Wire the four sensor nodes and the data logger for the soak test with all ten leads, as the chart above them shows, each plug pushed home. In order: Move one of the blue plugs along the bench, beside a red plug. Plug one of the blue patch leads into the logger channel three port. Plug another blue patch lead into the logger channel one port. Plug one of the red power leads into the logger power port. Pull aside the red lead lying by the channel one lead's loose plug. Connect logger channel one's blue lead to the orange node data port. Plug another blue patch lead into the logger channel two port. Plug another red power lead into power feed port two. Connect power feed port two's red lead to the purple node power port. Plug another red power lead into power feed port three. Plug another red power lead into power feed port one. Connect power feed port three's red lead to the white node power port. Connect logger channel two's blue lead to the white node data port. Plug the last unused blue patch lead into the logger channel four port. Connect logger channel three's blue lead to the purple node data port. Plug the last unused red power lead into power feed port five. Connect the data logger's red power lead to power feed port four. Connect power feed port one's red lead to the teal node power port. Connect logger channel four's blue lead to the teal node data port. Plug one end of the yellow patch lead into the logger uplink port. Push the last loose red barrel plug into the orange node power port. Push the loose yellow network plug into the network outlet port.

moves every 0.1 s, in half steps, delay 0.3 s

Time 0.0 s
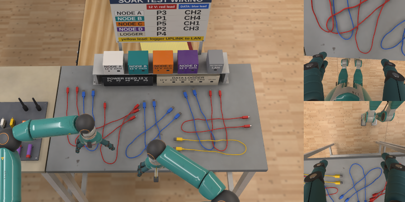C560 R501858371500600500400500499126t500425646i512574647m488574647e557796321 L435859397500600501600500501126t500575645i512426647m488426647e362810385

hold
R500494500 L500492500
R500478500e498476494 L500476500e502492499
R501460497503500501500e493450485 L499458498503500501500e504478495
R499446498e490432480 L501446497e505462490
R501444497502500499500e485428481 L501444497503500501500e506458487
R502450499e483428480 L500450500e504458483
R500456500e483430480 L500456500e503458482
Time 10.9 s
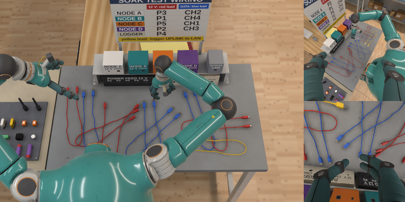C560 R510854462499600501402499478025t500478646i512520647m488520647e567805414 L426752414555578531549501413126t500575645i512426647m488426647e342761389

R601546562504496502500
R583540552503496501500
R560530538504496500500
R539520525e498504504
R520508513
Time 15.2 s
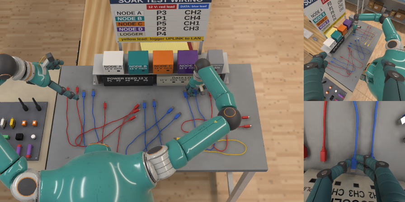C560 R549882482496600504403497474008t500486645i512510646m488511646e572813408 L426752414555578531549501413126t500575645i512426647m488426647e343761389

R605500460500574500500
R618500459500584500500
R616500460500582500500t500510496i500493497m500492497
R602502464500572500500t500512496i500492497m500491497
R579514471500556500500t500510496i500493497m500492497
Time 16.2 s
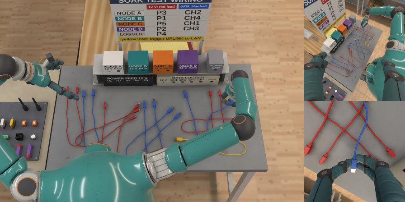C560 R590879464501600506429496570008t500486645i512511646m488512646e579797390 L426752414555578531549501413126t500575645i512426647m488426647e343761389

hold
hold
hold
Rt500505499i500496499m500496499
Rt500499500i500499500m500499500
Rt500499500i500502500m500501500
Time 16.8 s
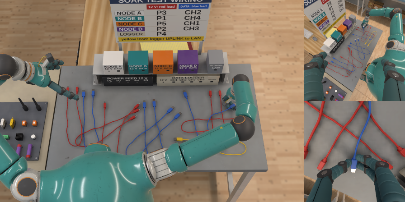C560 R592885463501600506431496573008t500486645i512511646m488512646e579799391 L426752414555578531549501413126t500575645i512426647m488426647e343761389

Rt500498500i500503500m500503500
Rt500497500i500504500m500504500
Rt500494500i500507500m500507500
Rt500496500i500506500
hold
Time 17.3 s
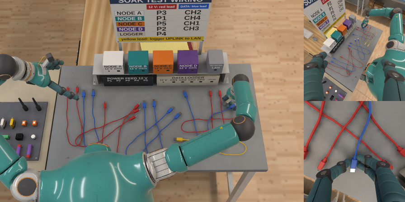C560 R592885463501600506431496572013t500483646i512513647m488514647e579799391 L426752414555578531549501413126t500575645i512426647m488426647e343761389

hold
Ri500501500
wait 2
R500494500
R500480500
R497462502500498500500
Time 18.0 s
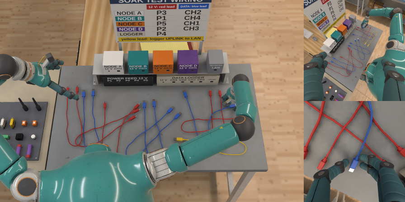C560 R592885463501600506431496572024t500479646i512520647m488520647e579799391 L426752414555578531549501413126t500575645i512426647m488426647e343761389

R492450503500496500500
R488452503500494500500
R483464506500490500500
R475478509500486500500
R468484513500482500500
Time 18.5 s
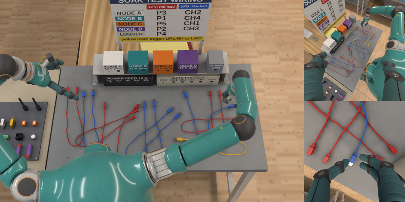C560 R591876464501600506430496571024t500479646i512520647m488520647e579796390 L426752414555578531549501413126t500575645i512426647m488426647e343761389

R452488518500472500500
R432490524500460500500
R412494529498450501500
R393498537498440501500e491534539
R388502540500436500500
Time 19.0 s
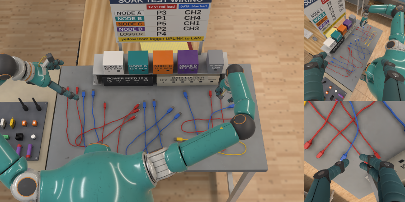C560 R581871467500600506417496556024t500479646i512520647m488520647e578795390 L426752414555578531549501413126t500575645i512426647m488426647e343761389

R384500540500434500500
R391504538500440500500
R407506533501448502500
R428508524501458502500
R450508518500472500500
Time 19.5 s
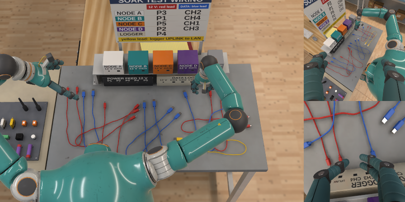C560 R552870478497600505400497502024t500479646i512520647m488520647e575805402 L426752414554578531549501413126t500575645i512426647m488426647e343761389

R469506510500484500500
hold
R498502501500498500500
R502502499
hold
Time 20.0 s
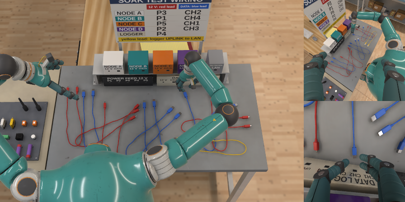C560 R537872483495600504404496473024t500479646i512520647m488520647e569813412 L426752414555578531549501413126t500575645i512426647m488426647e343761389

hold
hold
R500518493
R501540487501502502500
R500554486
R500554488500502500500
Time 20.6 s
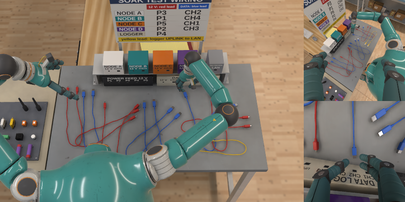C560 R537872483495600504404496473024t500479646i512520647m488520647e569813412 L426752414555578531549501413126t500575645i512426647m488426647e343761389

R500546493e501508497
R501532497
R501514502
Rt500499500
hold
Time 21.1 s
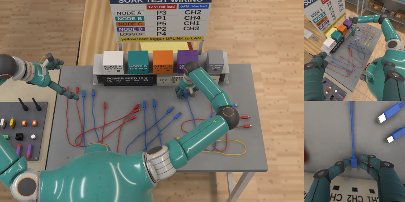C560 R537885480495600504404496474024t500479646i512520647m488520647e570816410 L426752414555578531549501413126t500575645i512426647m488426647e343761389

hold
Rt500498501
Rt500497501
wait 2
Rt500503501i500495500m500494500
hold
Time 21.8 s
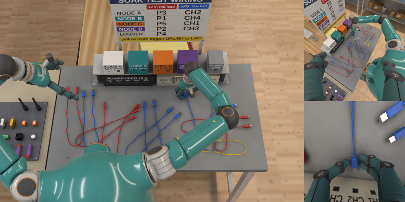C560 R537886480496600504403497474023t500479645i512520647m488520647e570816410 L426752414555578531549501413126t500575645i512426647m488426647e342761389

Rt500503501i500495500m500494500
Rt500504500i500495500m500494499
Rt500505500i500495500m500494500
Rt500505500i500495500m500494500
Rt500501500i500495500m500499500
Rt500504499i500498499m500497499
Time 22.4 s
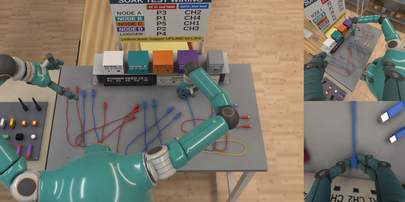C560 R538886480496600504403497474014t500482645i512514647m488513647e570816410 L426752414555578531549501413126t500575645i512426647m488426647e342761389

Rt500509496i500495497m500493497
Rt500515494i500491496m500490495
Rt500515494i500491496m500490495
R496508498
Rt500513495m500490496
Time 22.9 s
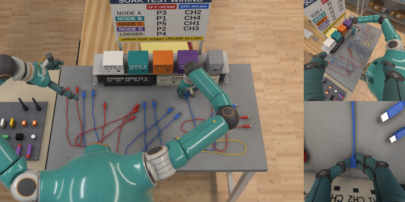C560 R538886480496600505403497474010t500483645i512511646m488510647e570816410 L426752414555578531549501413126t500575645i512426647m488426647e342761389

hold
hold
R496488498t500520491i500487494m500485493
R499466498t500524488i500483492m500481491
R503442501t500522490i500484493m500483492
R505436497501502502500t500517493i500487495m500486494
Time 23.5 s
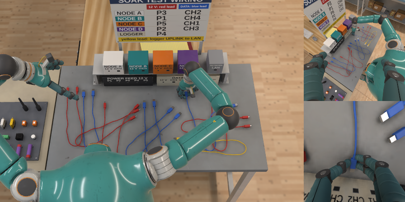C560 R537886480496600504404497474008t500485645i512510646m488510646e570816410 L426752414555578531549501413126t500575645i512426647m488426647e342761389

R509450492
R514470489500504500500i500487494
R522482486500506500500t500517492
R527490483501506502500
R525498487501506502500
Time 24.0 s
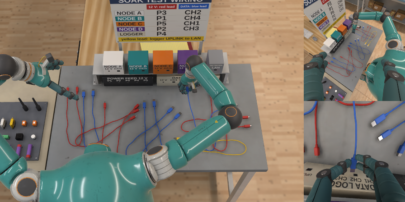C560 R539872479495600505403496475008t500485645i512510646m488510646e572810408 L426752414555578531549501413126t500575645i512426647m488426647e343761388

R520506494
R513522513500504500500
R508534531
R502534537
R500526531
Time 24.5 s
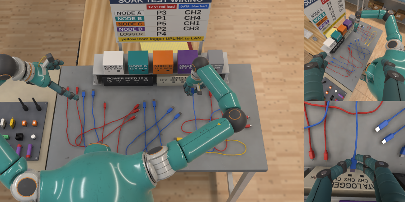C560 R545871476494600506402496480008t500485645i512510646m488510646e575806403 L426752414555578531549501413126t500575645i512426647m488426647e342761388

R500514514
R499506503
hold
hold
hold
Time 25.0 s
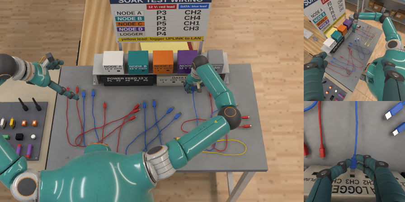C560 R545878483494600506402495481008t500485645i512510646m488510646e572813409 L426752414555578531549501413126t500575645i512426647m488426647e342761389

R499502513
R496502524
R496502524
R498500520500502500500
R499500517503502501500
R500500514506500501500
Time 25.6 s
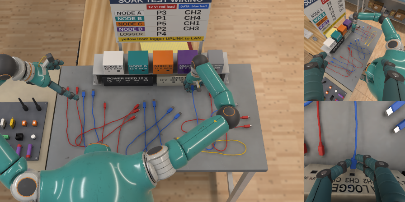C560 R545878486494600506402495481008t500485645i512510646m488510646e570814411 L426752414555578531549501413126t500575645i512426647m488426647e342761388

R499500517507500500500t500519492i500486494m500484493
R498500520507500500500t500521490i500484493m500482492
R499500522t500523488i500482491m500480490
R499500524t500524487i500481491m500479490
hold
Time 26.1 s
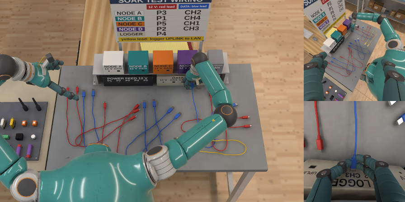C560 R545879489494599508402495481008t500485645i512510646m488510647e568816413 L426752414555578531549501413126t500575645i512426647m488426647e343761388

R499500517
hold
hold
R499500510t500523488m500480490
R499500506t500517492i500488494m500486493
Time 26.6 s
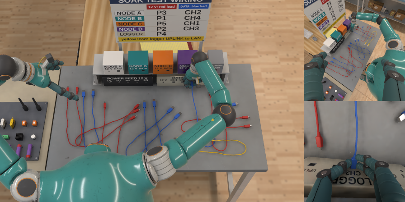C560 R545879491494599509402496481007t500486644i512510646m488510647e568817414 L426752414555578531549501413126t500575645i512426647m488426647e342761389

R499498503t500503498i500500499m500500498
R499494498t500494501i500509501m500509500
R498482494t500492501i500510501m500510500
R498470489t500492501i500510501m500509501
R492464477500506500500t500496500i500504500m500504500
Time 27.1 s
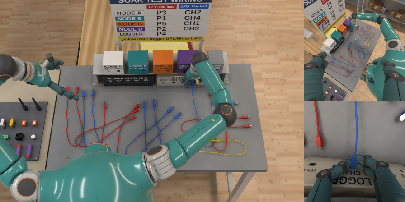C560 R545878491494599510402496481008t500486644i512511646m488511646e568816413 L426752414555578531549501413126t500575645i512426647m488426647e342761389

R484464463497518499500t500499500
R465476449496538500500t500501500
R446492437496556500500e514472477
R431500428496570500500e510476482
R426502424494578502500
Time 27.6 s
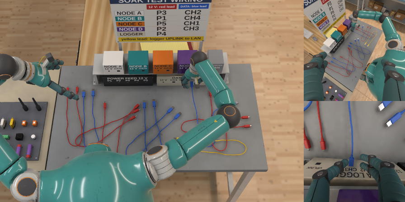C560 R543871486495599510401496487026t500477645i512521647m488521646e571811409 L426752414555578531549501413126t500575645i512426647m488426647e342761388

R431506428495574503500
R440510439495564503500
R454510453495550503500
R469508470497534502500
R484506482498518501500
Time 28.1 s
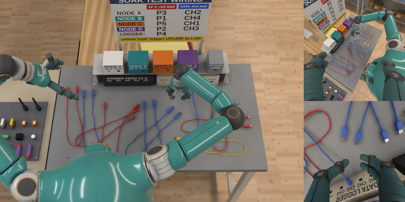C560 R525870467500600509412496548025t500478645i512521647m488521646e573806405 L426752414555578531549501413126t500575645i512426647m488426647e342761388

hold
hold
hold
hold
R496520498498498501500
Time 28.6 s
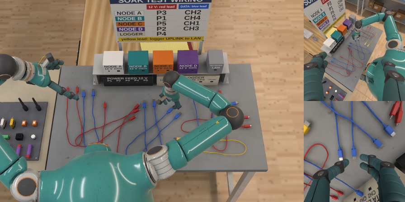C560 R518872459501600507429496570025t500478645i512521647m488521646e573808406 L426752414555578531549501413126t500575645i512426647m488426647e342761388

R493540497498496501500
R493552497500496500500
R496554498500496500500
R498546497
R499530498
R500514500
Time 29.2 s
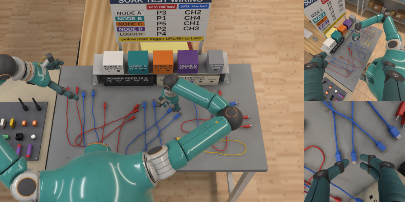C560 R517879459501600506427496569025t500478645i512521647m488521646e572811407 L426752414555578531549501413126t500575645i512426647m488426647e342761388

hold
hold
hold
Rt500503501i500496500m500496500
Ri500495500
